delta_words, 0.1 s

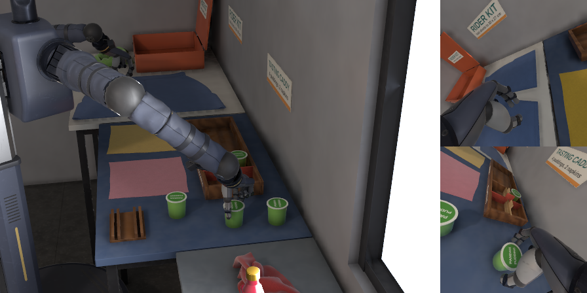R 30 898 1440, 2 100 4, 34 -5 94, 74, tips 15 2 124, 24 91 125, 6 91 126, -10 40 66, -21 39 60. L -393 788 2238, 0 100 0, -77 0 -64, 22, tips 15 -28 124, 24 -66 125, 7 -65 125, -10 -40 66, -22 -39 59. Base. Camera 960, 0 44 90, 100 1 0

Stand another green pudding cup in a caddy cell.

R down 11 tipaway 0 open 1t500500500m500500500r500500500l500500500 L right 0 open 1m500500500r500500499l500500499 B500500500
